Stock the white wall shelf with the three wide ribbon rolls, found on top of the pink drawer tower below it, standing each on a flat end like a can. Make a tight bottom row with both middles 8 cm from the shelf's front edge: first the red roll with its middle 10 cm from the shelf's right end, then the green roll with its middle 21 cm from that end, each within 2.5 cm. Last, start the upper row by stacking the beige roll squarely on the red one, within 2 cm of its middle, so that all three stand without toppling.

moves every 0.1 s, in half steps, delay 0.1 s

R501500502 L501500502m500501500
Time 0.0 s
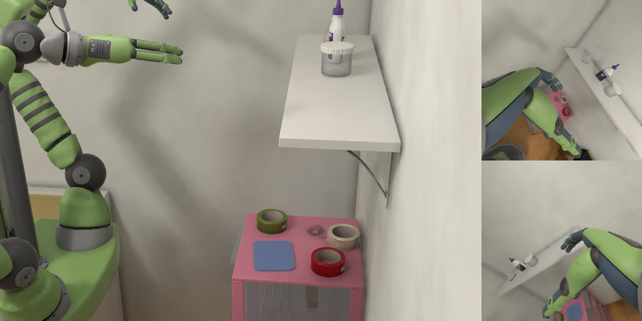C525 R452574552548534581587496450118t515472641i523610644m506610644e337617484 L438575670562553442448473419118t515527641i523390644m506390644e328613683

R499500496 L509510498t500495502i500506500m500506500
R495500488 L522526494503502500500t500489502i500512500m500512500
R486500475 L538548488507504502500t500489502i500512500m500512500
R480500462 L555570481511506501500t500491503i500512500m500512500
R475498453 L570588476514506501500t500490500i500512500m500512500
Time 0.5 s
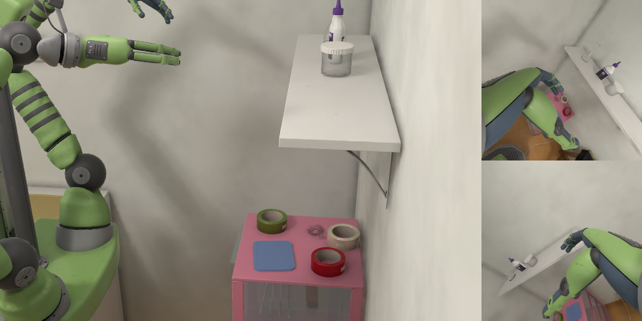C525 R450574549548534581587496450118t515472641i523610644m506610644e336618483 L443581669561555443447475419098t515516644i523404644m506404644e327613683

R472498447 L580602473517508501500i500512500m500512500
R475498453 L585608473521510503500i500512500m500512500
R480500462 L591610473524512503500t500495500i500512500m500512500e524488509
R487500476 L593608472525514502500t500493499i500512500m500512500e532482509
L593608472528514502500t500491499i500512500m500512500e541478507
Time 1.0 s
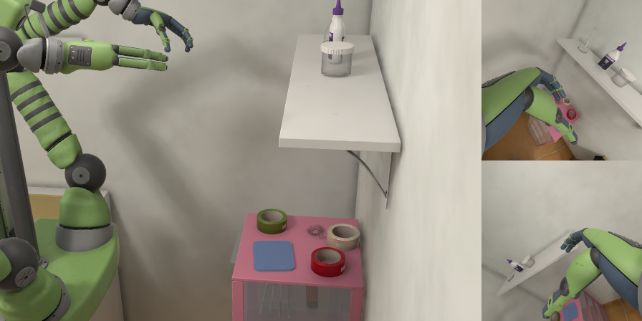C525 R445574540548534581587496450118t515472641i523610644m506610644e332623479 L460603663556564448441486420068t515506645i523423644m506423644e330612684

R499500496 L593608472530514501500t500493501i500510500m500511500
L594608474531516502500t500491501i500505500m500505500
L595608472531516502500t500488502i500503500m500503500
L594608471532518504500t500489501
L591608471534516502500t500497500
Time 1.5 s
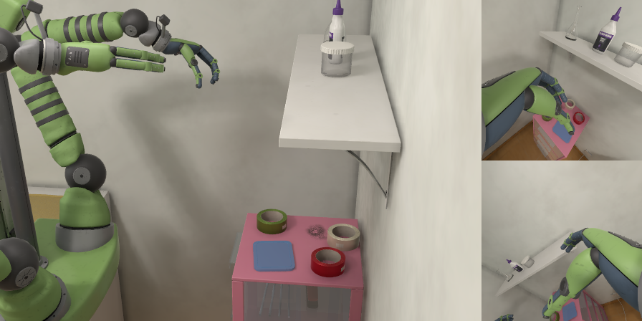C525 R445574539548534581587496450118t515472641i523610644m506610644e332623479 L479626658549576457432502426044t515491646i523433644m506433644e342605683

L588610470534518502500t500495501i500505499m500503499
L586612470534516502500t500498500i500501500m500501500
L586614470533516501500t500495500
L584614469531516502500t499500500
L581616468531516502500t500492501i499504499m500502499e619476499
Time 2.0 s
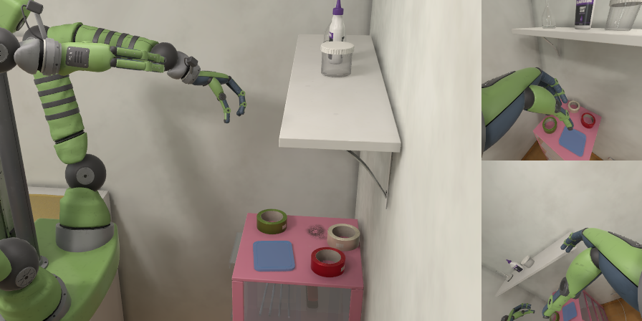C525 R445574539548534581587496450118t515472641i523610644m506610644e332623479 L497650652543586472424518437037t515486646i523435644m506434644e361598679

L579618468531516502500t500498500i500499500m500499500e633486519
L579618468531514502500
L579616468530514501500
L580614467530514501500
L579614465527514500500
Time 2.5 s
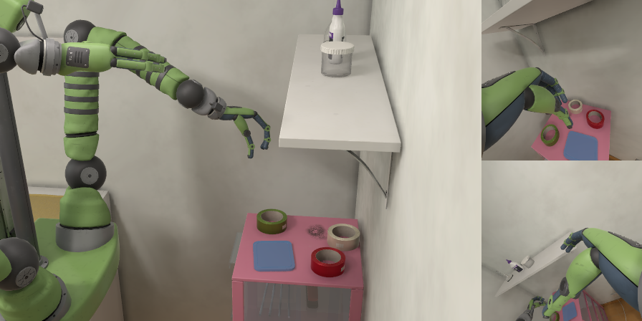C525 R445574539548534581587496450118t515472641i523610644m506610644e332623479 L513675647539591487418528451036t515484646i523434644m506434644e392598687

L580614464527512500500
L579616465524512500500
L579616465524512500500
L579616465524510500500
L579616465521510500500
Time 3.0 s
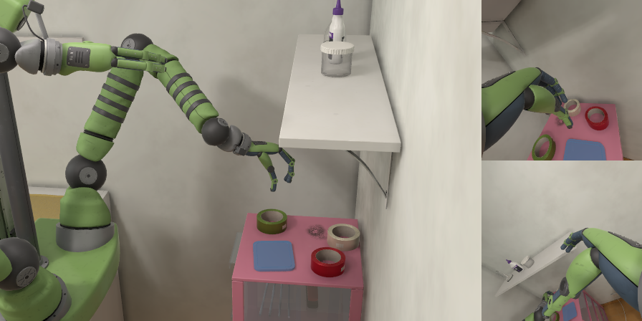C525 R446574539548534581587496450118t515472641i523610644m506610644e332623479 L530699640537593501414535464036t515484646i523434644m506434644e429613695

L577618467521508500500e640600486
L577618470518508500500
L573618471514508501500
L568618475510506499500
L557612480
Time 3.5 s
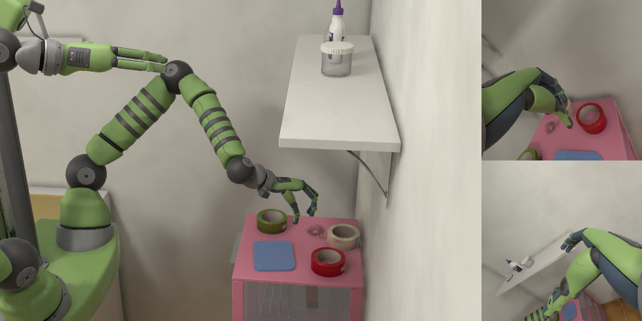C525 R446574539548534581587496450118t515472641i523610644m506610644e332623479 L546723634536593510411537473036t515484646i523434644m506434644e455633691

L545604485
L529588491
L517572495
L507550499
hold
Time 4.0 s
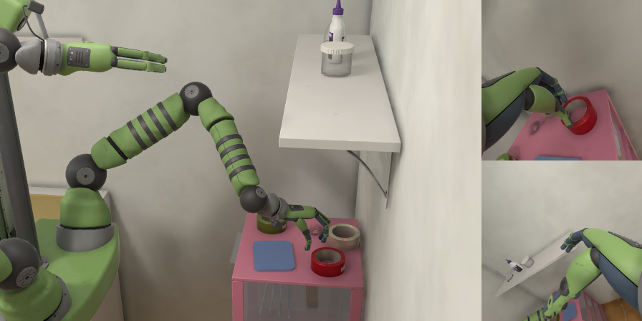C525 R446574539548534581587496450118t515472641i523610644m506610644e332623479 L553741632537592511411538474036t515484646i523434644m506434644e465646687

L498510501
hold
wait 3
R494498502
R493496504 L497496503
hold
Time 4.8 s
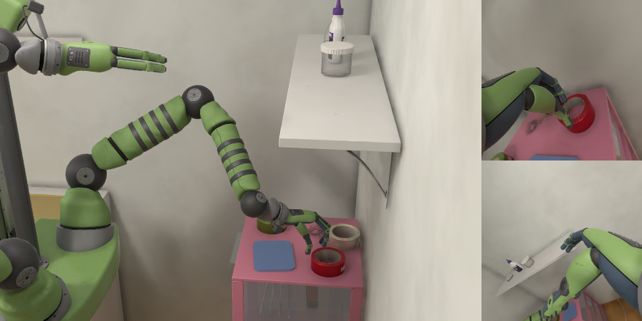C525 R445574539548534581587496450118t515472641i523610644m506610644e332623479 L553743632537592511411538474036t515484646i523434644m506434644e466647687

hold
hold
L497502500
L497516497
L496536493
L498552491
